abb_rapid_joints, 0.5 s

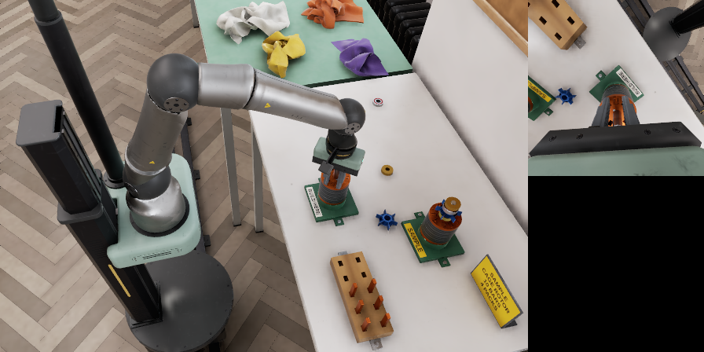R joints 48 19 42 105 -15 61 -54, 491 -112 124, 0 0 -100, -80 61 0, 22. Torso joints 440. Base. Camera 176 -701 976, 14 60 -79, 97 -23 0
MoveAbsJ [48.3,19.3,41.9,105.2,-14.8,61.2,-53.6], vmax, fine, tool0;
g_MoveTo 22.1;
Set_torso [440.1];
Set_base [0.0,0.0,0.0];

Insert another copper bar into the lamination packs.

MoveAbsJ [48.8,18.5,42.1,104.0,-14.1,63.0,-54.7], vmax, fine, tool0;
Set_base [0.0,0.1,0.0];
